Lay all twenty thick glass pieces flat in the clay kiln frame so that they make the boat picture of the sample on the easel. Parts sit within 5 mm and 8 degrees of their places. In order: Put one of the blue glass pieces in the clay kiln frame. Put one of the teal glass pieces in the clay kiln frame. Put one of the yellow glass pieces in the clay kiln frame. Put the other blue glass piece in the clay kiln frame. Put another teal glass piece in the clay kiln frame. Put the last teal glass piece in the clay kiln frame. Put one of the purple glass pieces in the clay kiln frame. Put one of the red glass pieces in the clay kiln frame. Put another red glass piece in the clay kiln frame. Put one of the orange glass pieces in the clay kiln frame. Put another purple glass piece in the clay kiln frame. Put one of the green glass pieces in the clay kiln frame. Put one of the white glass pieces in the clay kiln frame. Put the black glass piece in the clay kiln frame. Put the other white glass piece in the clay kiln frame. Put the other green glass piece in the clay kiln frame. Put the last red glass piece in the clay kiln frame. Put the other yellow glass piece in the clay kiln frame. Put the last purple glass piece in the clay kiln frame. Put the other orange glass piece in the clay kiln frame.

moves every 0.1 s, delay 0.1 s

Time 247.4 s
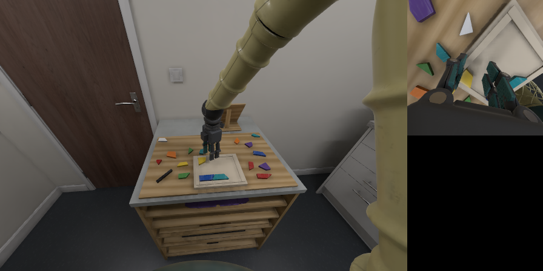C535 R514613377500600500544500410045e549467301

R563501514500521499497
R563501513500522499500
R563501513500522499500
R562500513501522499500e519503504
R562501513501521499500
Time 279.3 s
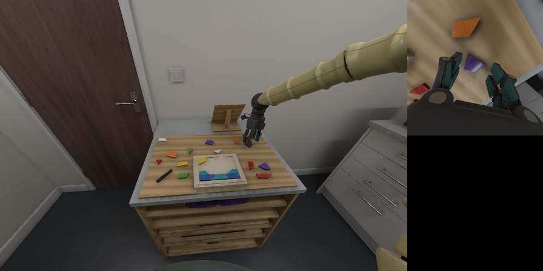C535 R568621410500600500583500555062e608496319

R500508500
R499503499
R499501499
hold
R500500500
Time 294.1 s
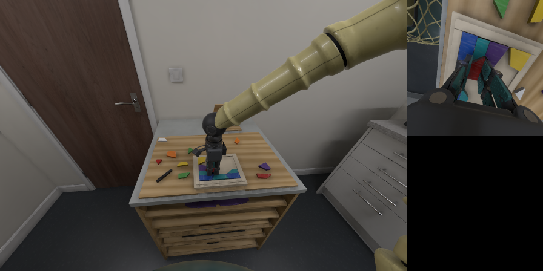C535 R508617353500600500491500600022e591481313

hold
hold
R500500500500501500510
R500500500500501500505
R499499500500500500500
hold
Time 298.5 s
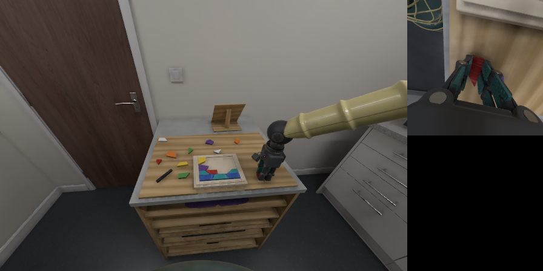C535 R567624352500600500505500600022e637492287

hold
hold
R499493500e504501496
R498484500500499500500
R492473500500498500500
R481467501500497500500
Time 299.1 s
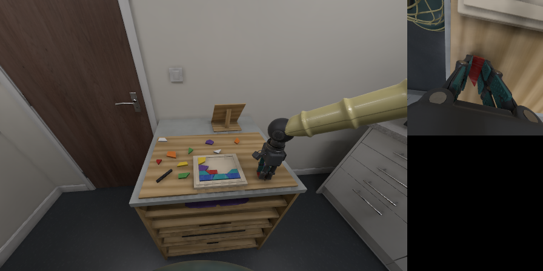C535 R567621352500600500504500600022e638492285

R460476503500496500500e477486512
R443492504499496500500e461486532
R436501506499496500500e452486539
R436502505500495501500e452490537
R441502503500495501500e457493533
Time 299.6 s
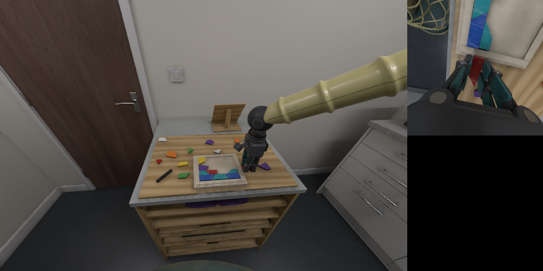C535 R544611353501600500497500600022e622484294

R450504503500496501500e462497528
R468508503e475500520
R484510501e487502513
R495506500
R499502500
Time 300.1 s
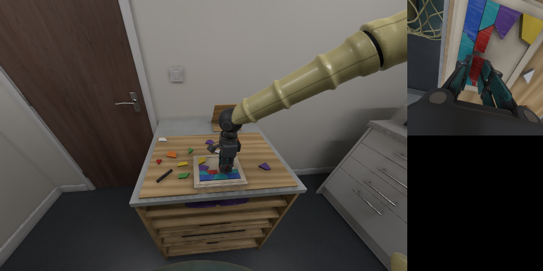C535 R522614355501600500492501600022e604482307

hold
hold
R500501500
R500503500
R499504501
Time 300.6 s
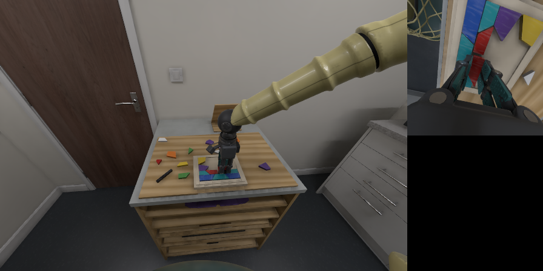C535 R522615355500600500492500600022e603483308

R499504501
hold
R500502500
R500502500
R499502500
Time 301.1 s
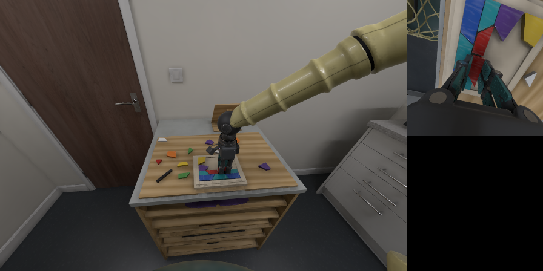C535 R522617355500600500492500600022e602483309

R500500500
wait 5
R498500497
R497499495
hold
hold
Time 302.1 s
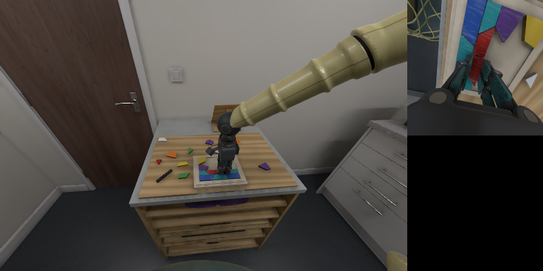C535 R521617354500600500492500600022e602483309

hold
R500500500500500500510
R500500499500499500505
hold
hold
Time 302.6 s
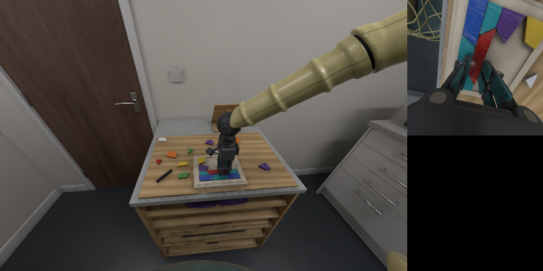C535 R521617354500600500491500600027e602483309

hold
hold
R500495500
R500491502500501500500
R504488510501505500500
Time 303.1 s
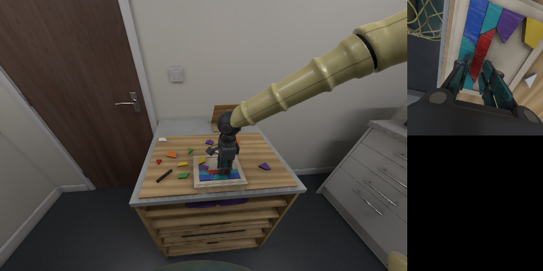C535 R521616354500600500491500600027e602482308

R509489521500511500503
R515493533500524500500
R519499541500537500506e490497503
R520501545500545500500e483496506
R521501546500549500503e477495507
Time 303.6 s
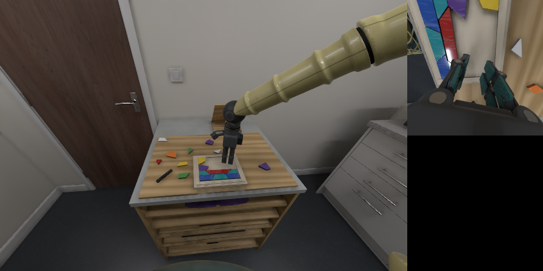C535 R528612370500600499535501594034e601481307

R521501546501551499500e473495508
R521501546501551499504
R521501547501551499500
R521501547501551499500
R520501546501551500500e470504516
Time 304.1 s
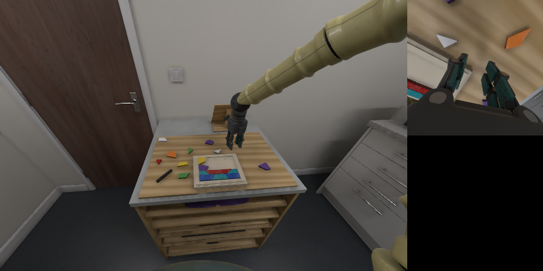C535 R541613398500600499599500515042e583480314

R520501544501549500500e473507518
R518503537501541499500e475508517
R513504529501530499500
R507506517501517499500
R504506508501506500500
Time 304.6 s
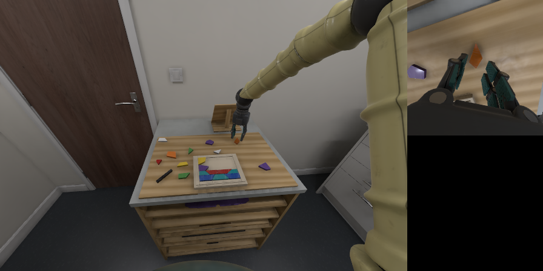C535 R549614416500600499587500451042e574484322

R501505502501501500500
hold
hold
hold
R500507500
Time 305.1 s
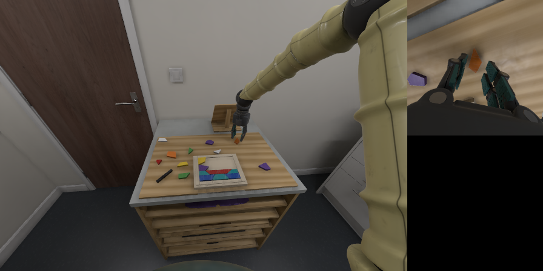C535 R550616417500600500586500449042e572486323

R500515500500499500500
R499518499
R499516499
R500510500
R500504500
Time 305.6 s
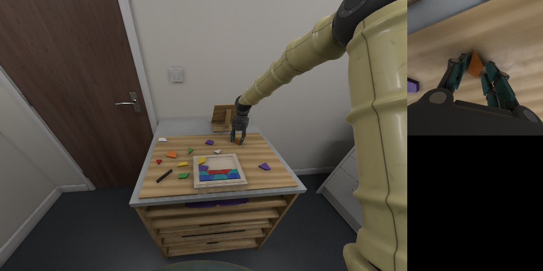C535 R550624417500600500587500450042e571489327

hold
R500499500500500500497
R500499500
hold
R500500500500500500482
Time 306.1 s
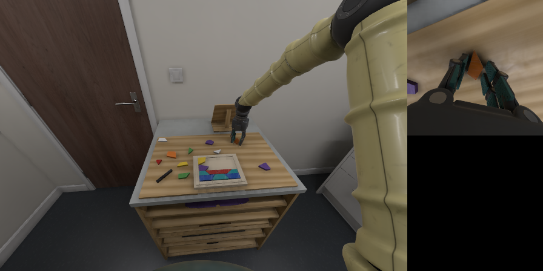C535 R550624417500600500587500450039e571489327

hold
hold
hold
hold
R500500500500500500490
hold
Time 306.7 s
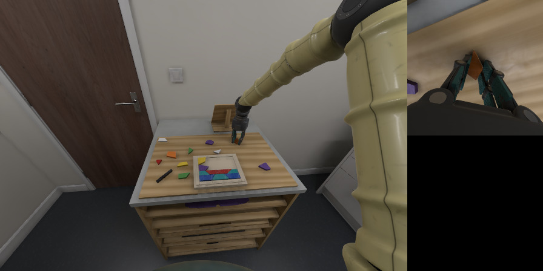C535 R550624417500600500587500450027e572489327

hold
R499493499
R499485499500498500500
R496473495500491500500
R490467489500481500500e513486482
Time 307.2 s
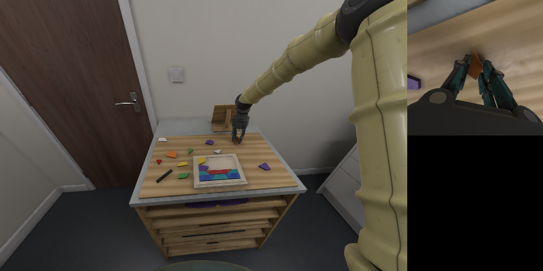C535 R550620416500600500588500453027e572488325

R476476475500467500500e516486480
R464490461499456500500e515489483
R459498456499452499500e515492486
R458500455499451500500
R458500454499450501500
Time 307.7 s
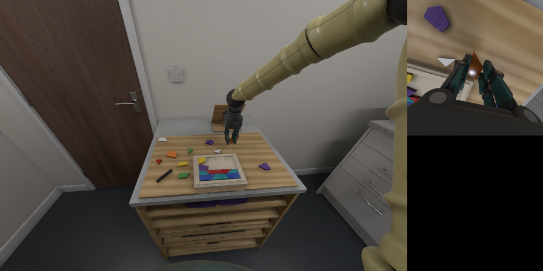C535 R534611399501600501597499523027e579480316

R458501454499450501500
R458501455499450500500e512503500
R458501455499452500500e511505503
R463502460499460501500
R470504467499470501500
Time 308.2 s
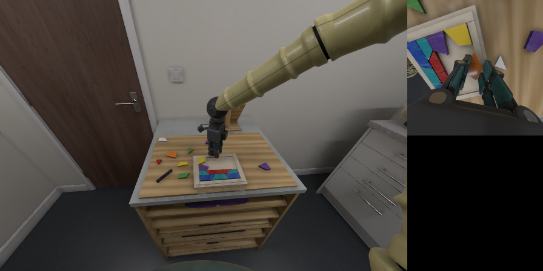C535 R509612372500600501534499594027e585480314

R480508479499483501500
R490510489499494500500
R497507496
hold
R500500500
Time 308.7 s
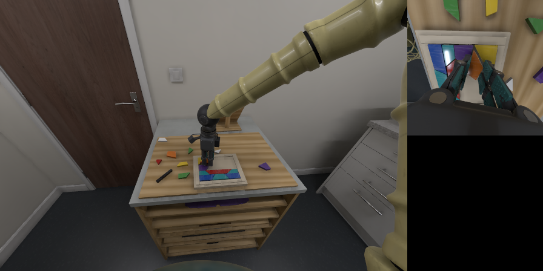C535 R504615366500600500519500598027e582481316

hold
hold
R500502500
R500505500
R500505500
hold
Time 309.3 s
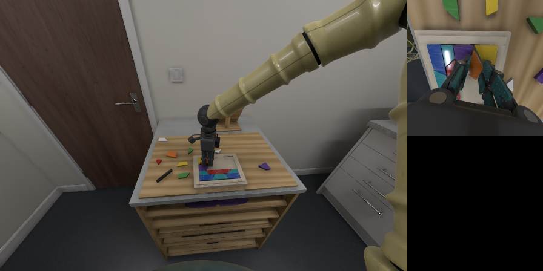C535 R504616366500600500519500598027e582482317

R499501500
R499502500
R500503500
R500500500
hold
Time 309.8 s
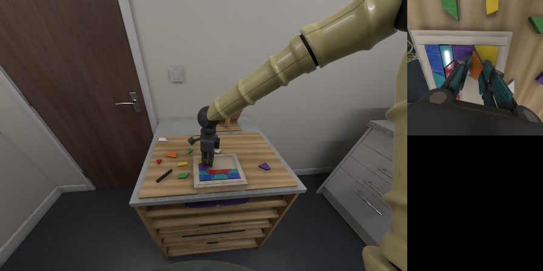C535 R504617366500600500519500598027e582482317

hold
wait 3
R499500500
R497500499
R495499499
R496499499
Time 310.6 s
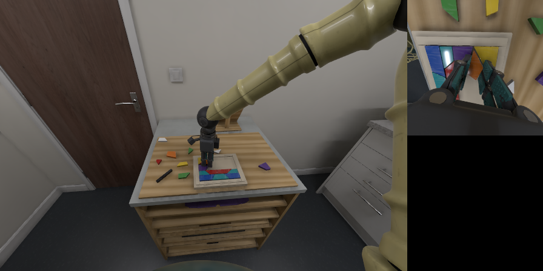C535 R503617366500600500519500598027e581482317

R498500500
hold
hold
hold
R500499500500500500510
R500499500500500500505
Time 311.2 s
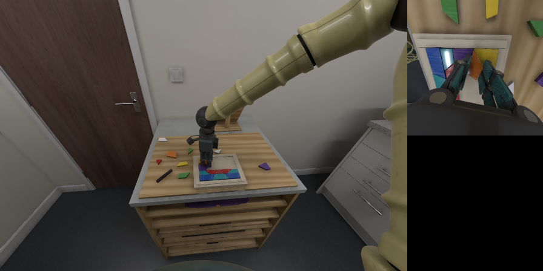C535 R502617366500600500519500598027e580482317

hold
hold
hold
hold
R500494501
R500488505500500500505
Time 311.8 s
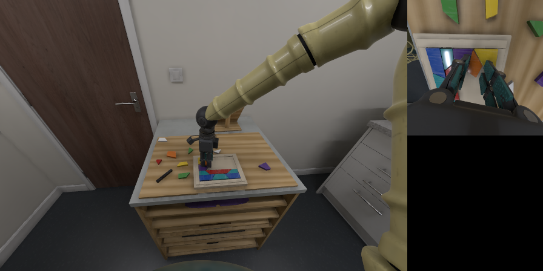C535 R502617366500600500519500598032e581482317

R502488519500501500500
R505492536500502500510
R506498551500504500500e503517518
R507501559500504500508e500522523
R508502561500504500500e496524525
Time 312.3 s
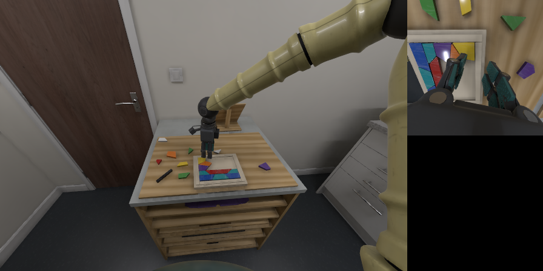C535 R504612381500600500522500598045e582486321

R507502560501505500500e494523524
R506503555501504500500e492522522
R505504546501503500500e492520519
R503506530501503500500e494514513
R502507514502502500503e496508507
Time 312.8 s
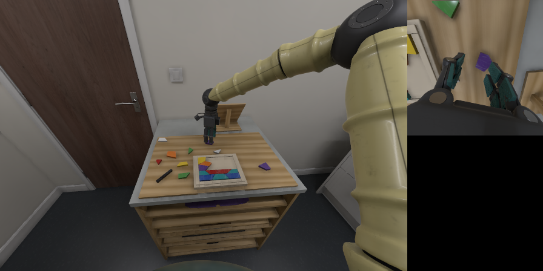C535 R508614411500600499529501596054e579499334

R500505504502500500503
R499501501
hold
hold
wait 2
R500507500500501500500
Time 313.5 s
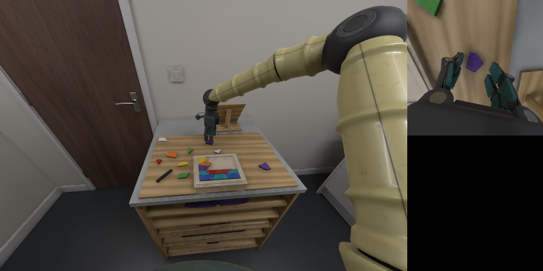C535 R508616415499600500530500595056e579501336

R500515500
R500518500
R500516499
R500510499
R500504500
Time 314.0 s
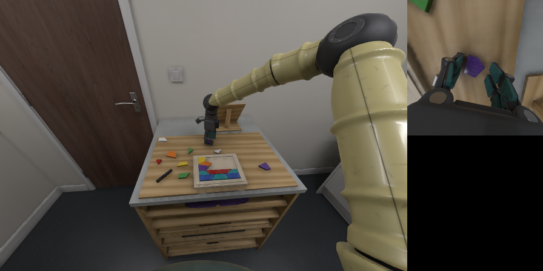C535 R508623415500600500531500595057e577504338

hold
R500500500500501500495
hold
hold
hold
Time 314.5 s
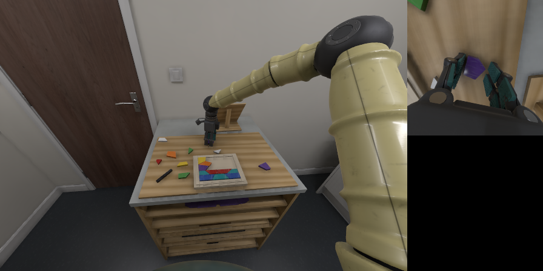C535 R508624415499600500532500595052e577504338

R499499499500500499483
hold
hold
hold
hold
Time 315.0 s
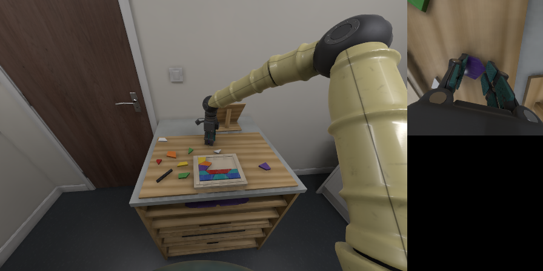C535 R508624415500600500532500595040e576503338

R500500500500500500490
hold
hold
R500498500
R500495500
R500491500500503500500
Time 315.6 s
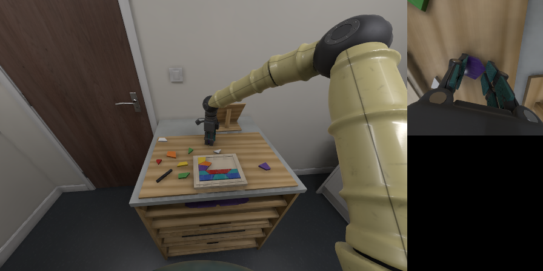C535 R508623415500600500532500595039e576503338

R500487500500508500500
R499482499500519500500e496487492
R499479496500531500500e490481487
R499480488500541500500
R499483478500548500500
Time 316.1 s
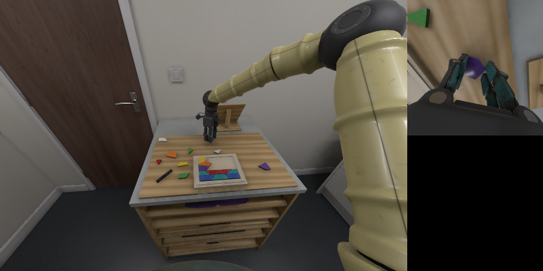C535 R508616414500600500558500582039e574497334

R499489471500551500500
R498496467500552500500
R498500467499552500500e465471472
R499500467499552500500e464474471
R499500466500552500500e460476469
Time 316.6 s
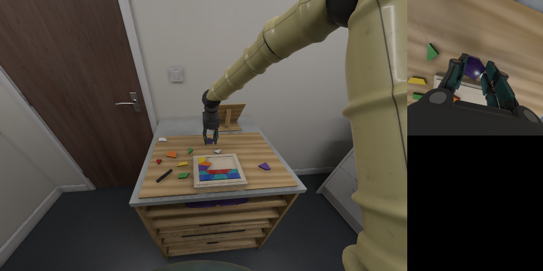C535 R508611397500600500599500489039e553477315

R499500465500552499500e457479468
R499500467499551499500e456483468
R499501469499550500500
R499502473500547500500
R499502477500542500500e470493479
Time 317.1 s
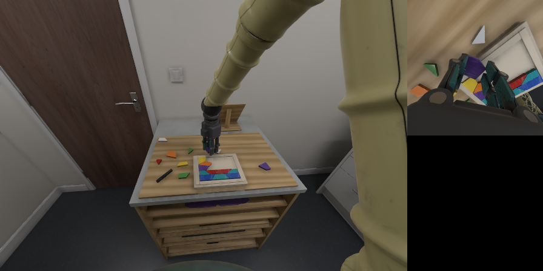C535 R507612381500600500554500416039e534468300

R499504483500530500500e489496490
R500507488499517500500e497499497
R500507494499507500500
R499505498
hold
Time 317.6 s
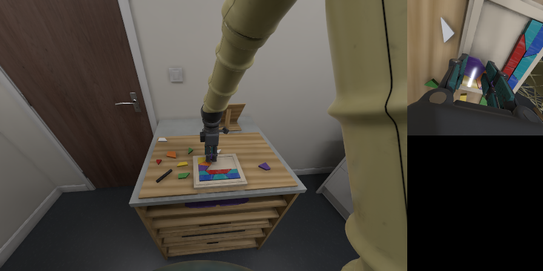C535 R507615373500600499509499400039e525467295

hold
hold
hold
hold
R500502500
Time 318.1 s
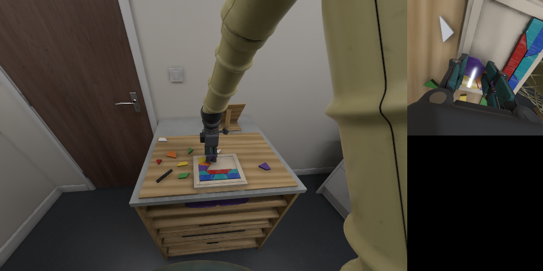C535 R507615373500600499509499400039e525467295

R500504500
R500504500
R500503500
R500502500501500500500
R500501500
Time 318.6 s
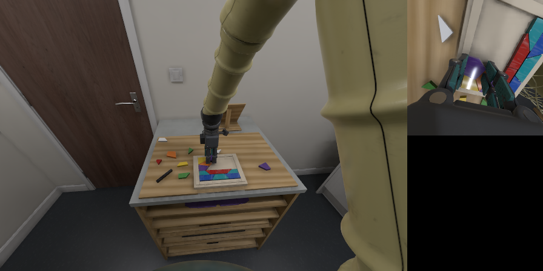C535 R507617373500600499509499400039e525468296

R500500500500500500500
hold
hold
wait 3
R499499498
R498499498
